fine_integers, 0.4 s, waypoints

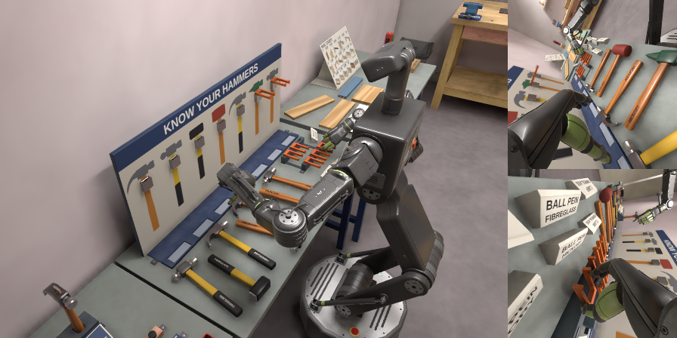R 359 -343 51, 67 1 -74, -1 100 0, 40, tips 15 19 124, 24 74 125, 7 74 125, -10 40 60, -21 40 54. L 427 310 204, 34 -6 -94, 17 98 0, 96, tips 15 12 123, 21 -106 124, 4 -106 125, -13 -107 122, -28 -104 102. Base. Camera -203 1193 1186, 42 -66 -62, -85 -53 -2
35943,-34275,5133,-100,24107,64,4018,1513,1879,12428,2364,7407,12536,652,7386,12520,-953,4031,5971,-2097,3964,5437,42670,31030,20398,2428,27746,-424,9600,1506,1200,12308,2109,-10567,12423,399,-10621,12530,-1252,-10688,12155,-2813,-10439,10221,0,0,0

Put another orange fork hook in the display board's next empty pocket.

35894,-34233,6060,-103,24114,54,2516,1738,4701,11696,2186,5890,12218,620,5965,12104,-1044,4204,5646,-2122,4163,5056,42652,31007,20413,2429,27743,-415,9600,1505,1200,12308,2109,-10564,12424,399,-10618,12530,-1252,-10690,12154,-2813,-10437,10222,-20,-4,0
